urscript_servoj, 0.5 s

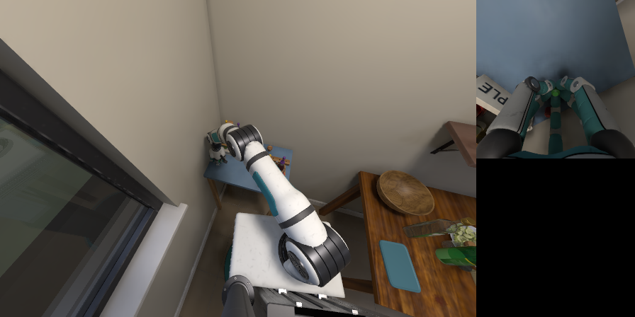R joints -36 74 63 0 43 -42, 589 390 16, 0 0 -100, 21 98 0, 13, tips 0 -14 147, 14 -4 147, 9 12 147, -9 12 147, -14 -5 147. Torso joints 862. Base. Camera 14 197 945, 55 6 -83, 10 -99 0
servoj([-0.6333, 1.2909, 1.1019, 0.0044, 0.7449, -0.7303])
rq_move(234)
set_thumb([0.000, -0.014, 0.147])
set_index([0.014, -0.004, 0.147])
set_middle([0.009, 0.012, 0.147])
set_ring([-0.009, 0.012, 0.147])
set_little([-0.014, -0.005, 0.147])
set_torso([0.862])
set_base([0.000, 0.000, 0.0000])

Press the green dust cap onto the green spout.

servoj([-0.6100, 1.1698, 1.2688, 0.0043, 0.7013, -0.7622])
rq_move(255)
set_thumb([0.000, -0.002, 0.140])
set_index([-0.002, 0.001, 0.137])
set_middle([0.000, 0.000, 0.137])
set_ring([0.001, -0.002, 0.137])
set_little([0.002, 0.001, 0.136])
set_base([0.000, 0.000, 0.0001])
